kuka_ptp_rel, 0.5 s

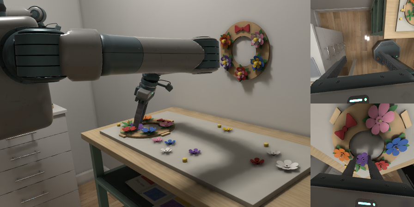R joints 84 18 -97 96 -82 65 -49, 538 65 36, -18 33 -93, -84 -54 -3, 43. L joints 17 113 -5 129 115 -86 34, 353 475 274, 0 0 -100, 0 -100 0, 128. Torso joints 682. Base. Camera -174 -881 401, 64 73 -23, 74 -67 -9

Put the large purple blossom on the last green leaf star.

R: PTP_REL {A1 -0.22, A2 0.14, A3 0.14, A4 -0.10, A5 0.10, A6 -0.17, A7 -0.39}
R: GRIP(35.8)
